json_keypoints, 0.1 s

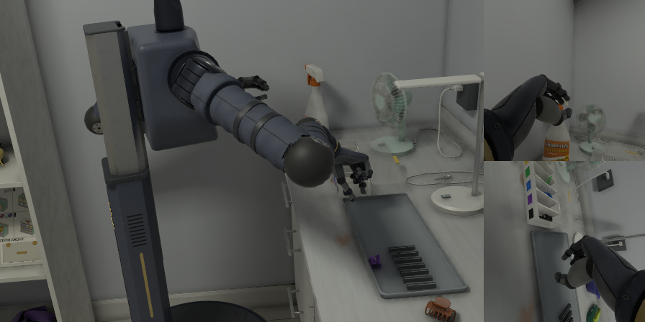R 436 -237 77, 20 -35 -91, 87 49 1, 18, tips 15 24 124, 15 70 126, 6 43 74, -10 40 66, -21 40 59. L 354 242 231, 89 -43 -13, -32 -40 -86, 15, tips 15 -32 124, 21 -62 125, 4 -62 125, -13 -62 121, -28 -64 109. Base. Camera -164 -1438 753, 23 89 -39, 96 -28 -8
{"right": {"points": [411.2, -194.8, 187.3, 419.2, -245.7, 77.3, 452.0, -227.4, 77.7], "thumb": [15.4, 24.1, 124.5], "index": [15.4, 69.9, 125.6], "middle": [6.1, 43.5, 73.9], "ring": [-9.6, 40.2, 65.8], "little": [-21.2, 39.6, 59.1]}, "left": {"points": [247.1, 293.8, 247.2, 348.6, 235.1, 216.3, 359.8, 249.1, 246.0], "thumb": [14.6, -31.9, 123.8], "index": [21.4, -61.5, 125.3], "middle": [3.6, -61.7, 125.2], "ring": [-12.6, -62.2, 121.2], "little": [-27.6, -63.6, 109.4]}, "base": [0.0, 0.0, 0.000]}

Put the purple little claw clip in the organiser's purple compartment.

{"right": {"points": [407.5, -237.0, 187.7, 406.3, -284.8, 76.0, 441.2, -271.7, 76.3], "thumb": [15.3, 23.9, 124.5], "index": [15.6, 69.8, 125.8], "middle": [6.1, 43.6, 74.2], "ring": [-9.7, 40.2, 65.7], "little": [-21.0, 39.5, 59.2]}, "left": {"points": [246.9, 293.6, 247.3, 348.4, 235.0, 216.4, 359.6, 248.9, 246.1], "thumb": [15.2, -31.6, 124.1], "middle": [3.7, -61.8, 125.2], "little": [-27.5, -63.6, 109.4]}, "base": [0.0, 0.0, -0.001]}
